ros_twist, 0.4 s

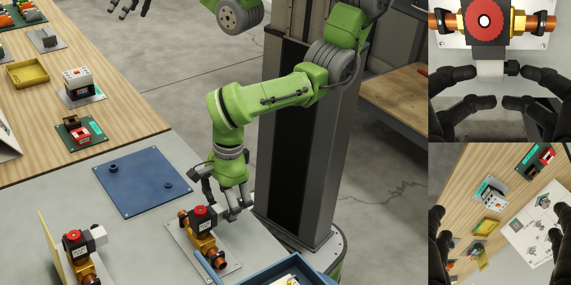R 196 -421 271, 46 -22 -86, 84 44 33, 126, tips 18 -74 147, 18 74 147, -18 74 147, -18 -74 147. L 436 164 75, 2 -1 -100, -27 -96 1, 48, tips 17 31 139, 18 -33 132, -18 -11 127, -18 11 126. Base. Camera 1005 664 830, -58 -54 -61, -68 73 0

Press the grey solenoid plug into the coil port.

right_twist: {linear: {x: 0.000, y: 0.000, z: 0.000}, angular: {x: 0.00, y: 0.00, z: 0.00}}
right_gripper: {position: 0.126}
right_thumb: {thumb_x: 0.000, thumb_y: 0.000, thumb_z: 0.000}
right_index: {index_x: 0.000, index_y: 0.000, index_z: 0.000}
right_middle: {middle_x: 0.000, middle_y: 0.000, middle_z: 0.000}
right_ring: {ring_x: 0.000, ring_y: 0.000, ring_z: 0.000}
left_twist: {linear: {x: 0.004, y: 0.013, z: 0.146}, angular: {x: -0.11, y: -0.45, z: 0.02}}
left_gripper: {position: 0.065}
left_thumb: {thumb_x: 0.003, thumb_y: 0.015, thumb_z: 0.005}
left_index: {index_x: 0.000, index_y: -0.002, index_z: 0.007}
left_middle: {middle_x: 0.000, middle_y: -0.048, middle_z: 0.024}
left_ring: {ring_x: 0.000, ring_y: 0.044, ring_z: 0.026}
cmd_vel: {linear: {x: 0.000, y: 0.000}, angular: {z: 0.000}}
